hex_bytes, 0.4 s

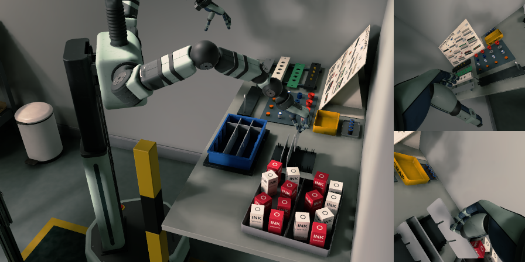R 344 925 1298, 7 100 0, 99 -7 -14, 0, tips 13 34 104, 18 46 105, 3 44 105, -11 41 102. L 64 732 1780, 0 100 0, -99 0 -16, 81, tips 13 10 103, 18 -89 104, 3 -89 105, -11 -90 102. Base. Camera 1076, -2 58 81, 100 3 0

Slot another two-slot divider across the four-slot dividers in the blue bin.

8A161D75583387548CFFF8008008008008008008008008008008008008028027FF800800800000800800800800800800800800800800800800800800800
